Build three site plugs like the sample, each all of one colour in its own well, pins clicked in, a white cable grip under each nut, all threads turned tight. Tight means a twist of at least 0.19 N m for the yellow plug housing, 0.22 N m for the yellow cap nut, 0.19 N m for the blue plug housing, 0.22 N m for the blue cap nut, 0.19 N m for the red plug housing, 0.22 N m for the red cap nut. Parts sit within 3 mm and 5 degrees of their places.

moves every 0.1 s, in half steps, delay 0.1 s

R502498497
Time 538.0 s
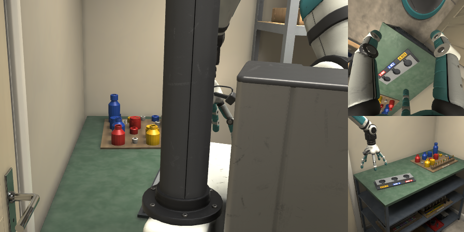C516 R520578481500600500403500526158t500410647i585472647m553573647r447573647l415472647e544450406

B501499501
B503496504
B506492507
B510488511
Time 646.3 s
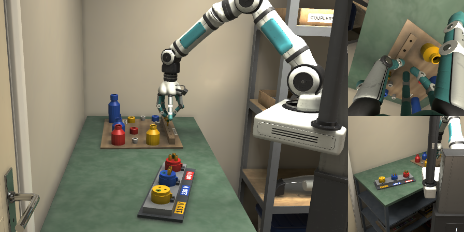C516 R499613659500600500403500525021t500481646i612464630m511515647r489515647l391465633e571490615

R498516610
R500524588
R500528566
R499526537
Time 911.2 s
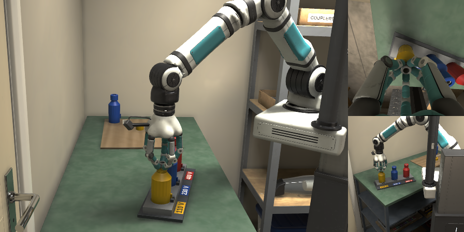C516 R496608505500600502567499574020t500483646i517494646m511515646r489515646l483494646e570492552

R502498501t500499500i500500501m500500501r500500501l500500501
Ri501500500m500501500r500501500l499500500
hold
Rt500500499i501500499m500500499r500500499l500500499
Rt500498499i502499499m501501499r499501499l498499499
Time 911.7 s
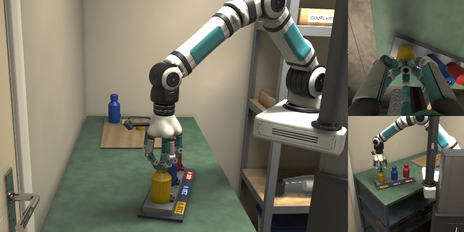C516 R496608505500600502567499574024t500481646i519494646m512517647r488517647l481494646e570492552

Rt500495500i505498500m503504500r497504500l495498500
Rt500494501i505498500m503504500r496504500l494498500
Rt500496501r498503500l496499500
Rm501501500l498500500
hold
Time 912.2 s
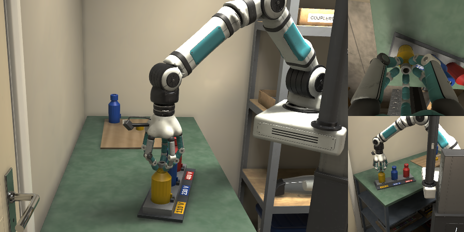C516 R496608505500600502567499574035t500475646i524492646m515521647r485520646l476492646e570493552

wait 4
R502482501500498500500
R502464507500496500500
R497444530500486500500
R492436559500474500500t500498500i502500500m501502500r499502500l498499500
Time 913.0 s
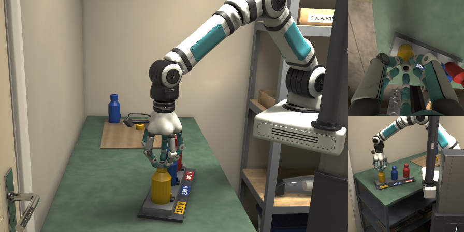C516 R496604505500600502566499575035t500475646i524492646m515521647r485521646l476492646e571491553

R485452592498456499500t500494500i505499500m503505500r497504500l495498500
R480478614500444497500r497504500
R477500624501442498500
R479510623500444500500
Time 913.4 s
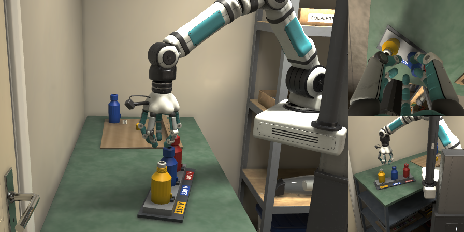C516 R493595523500600501541499591043t500470647i528491646m517524646r483524646l472491646e574485563

R480518624500444500500
R480520624500446500500
R480522621503446500500
R480522621503444500500
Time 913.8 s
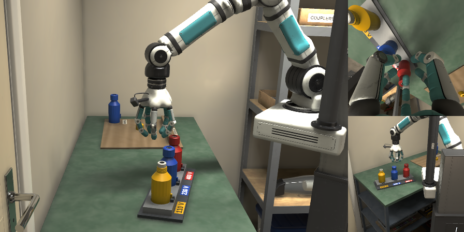C516 R489599549500600500502500600046t500469647i529491646m518525647r482525646l471490646e573483573

R480522621500442500500
R480520624500442500500
R481520622500442500500
R480522621502442501500
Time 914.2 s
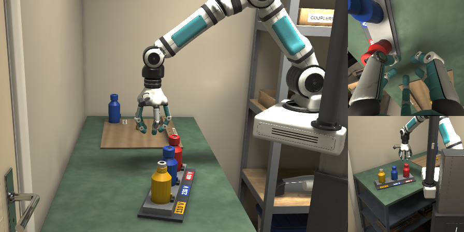C516 R484604575500600500461500592046t500469647i529491646m518525647r482525646l471490646e569485582

R480522621502442501500
R480522621500440500500
R480520621500440500500
R480520621502442501500
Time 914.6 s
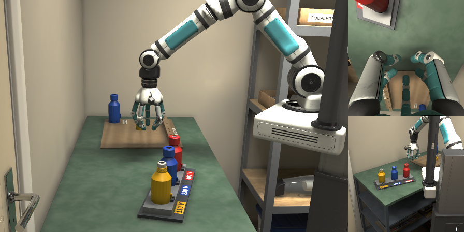C516 R480609601500600500426500568046t500469647i529491646m518525647r482525646l471490646e564489592

R480520621502442501500
R481522622502444501500
R480522624502446501500
R480522621500446500500
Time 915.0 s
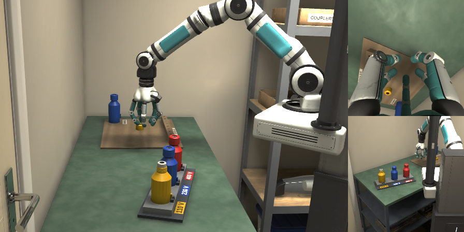C516 R475614627500600500405500532046t500469647i529491646m518525647r482525646l471490646e559496604

R480522621500448500500
R480522621502448501500
R480522621502450501500
R480522621502450501500
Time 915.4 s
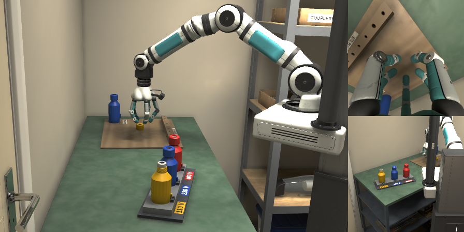C516 R471619653500600499400500493046t500469647i529491646m518525647r482525646l471490646e553509617

R481526617502450501500
R482528608502452501500
R487530589502468501500
R490528568502484501500
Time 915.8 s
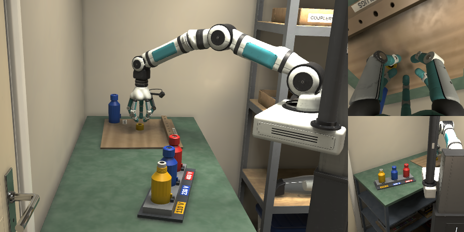C516 R466625678501600499409500458046t500469647i529491646m518525647r482525646l471490646e549528629

R494522541502492501500
R500518520
R501508506502498501500
hold
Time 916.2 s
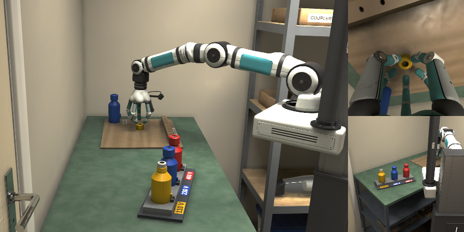C516 R465630688500600500413500451046t500469647i529491646m518525647r482525646l471490646e548543634

hold
hold
hold
R503512500
R503528500t500502500i499500500m499498500r500499500
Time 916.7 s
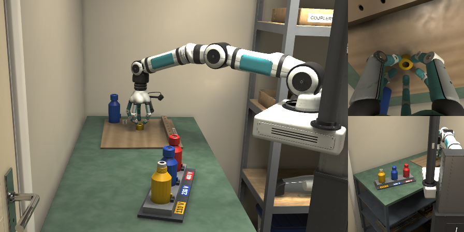C516 R465631688500600500413500450046t500469647i529491646m518525647r482525646l471490646e548544634

R504532501t500505500i496501500m497496500r502496500l504501500
R506524499i493502500r505494500l507502500
R504510498t500505500i496501500m497496500r503497500l506502500
R504502498t500505500i496501500m497496500r503496500
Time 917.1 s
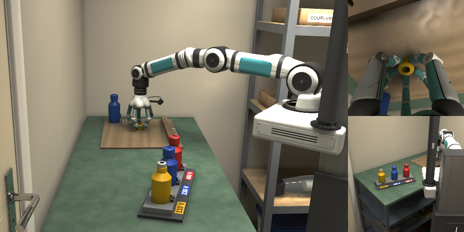C516 R465637688500600500413500451039t500473647i526492646m516523647r484522646l474491646e548548634

R503500500t500501500i499500500m499499500r501499500l501500500
Rt500508496i488504494m493490494r507489494l511504494
Rt500515491i478507487m486481487r514481487l522507488
Rt500521488i471509482m483476482r518475481l528509482
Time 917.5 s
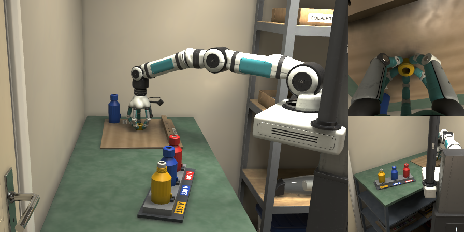C516 R465637688500600500413500451035t500475647i524492647m515521647r485521647l476492646e548548634

Rt500520489i473509483r517476482l527509483
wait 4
R504498498
hold
hold
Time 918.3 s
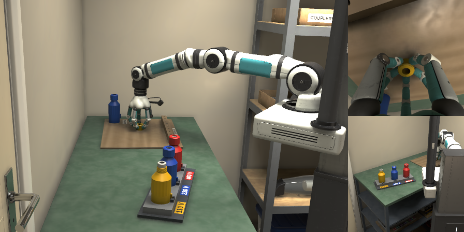C516 R465637688500600500413500451033t500476646i523492645m514520646r486520646l477492645e548548634

hold
R506480495499496502500
R507464488499492502500
R510452465500486500500
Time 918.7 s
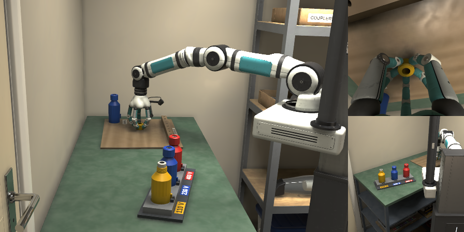C516 R465635687500600500414500449033t500476646i523492645m514520646r486520646l477492645e548546634

R515454438500480500500
R518454418500472500500
R521458397500456500500
R525462380500444500500
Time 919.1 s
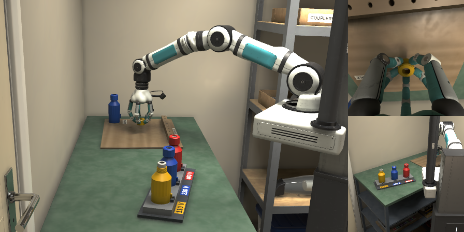C516 R467626673500600500424500435033t500476646i523492645m514520646r486520646l477492645e549526628

R527466374498442499500
R528470372498444499500
R527472374498444499500
R527472374500442500500
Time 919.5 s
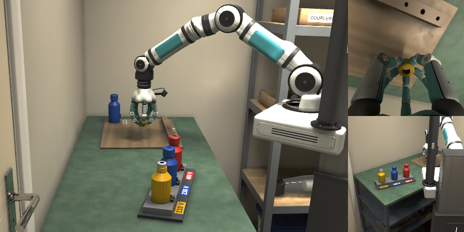C516 R472620646500600500458500409033t500476646i523492645m514520646r486520646l477492645e554507615

R527474374500440500500
R527474374498438499500
R527474374498438499500
R527472374498438499500
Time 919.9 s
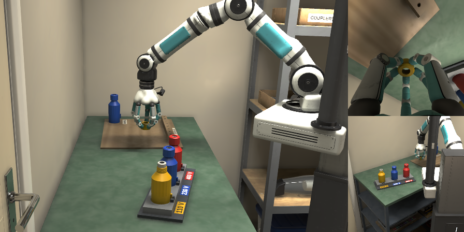C516 R477614619500600500502500400033t500476646i523492645m514520646r486520646l477492645e559496602

R527472374498436499500
R527472374500436500500
R527474374500436500500
R527474374498436499500
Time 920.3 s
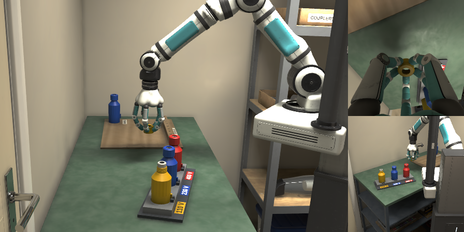C516 R481609592500600501547501412033t500476646i523492645m514520646r486520646l477492645e565488590

R527474374498436499500i474510484l526510484
R527472374497438500500
R527472374497438500500
R527474374498440499500
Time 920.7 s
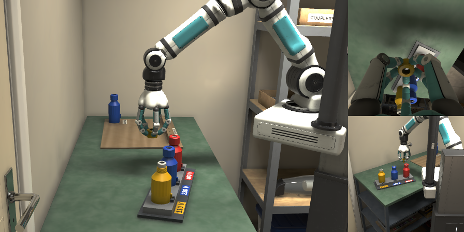C516 R486604565500600500582500443033t500476646i523493645m514520646r486520646l477492645e570485579

R525474373500442500500
R527474374500444500500
R527474374497444500500
R525478376497442500500
